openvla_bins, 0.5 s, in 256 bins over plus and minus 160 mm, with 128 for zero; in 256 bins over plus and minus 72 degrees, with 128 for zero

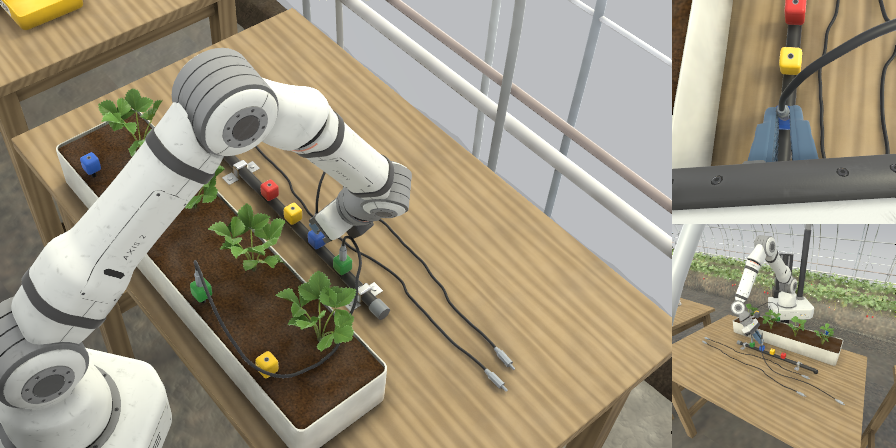R -25 -2 1524, -44 22 87, 67 -56 48, 10. Base. Camera 1252, 1 -64 -77

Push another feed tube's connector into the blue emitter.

128 137 139 127 128 127 1 128 128 128
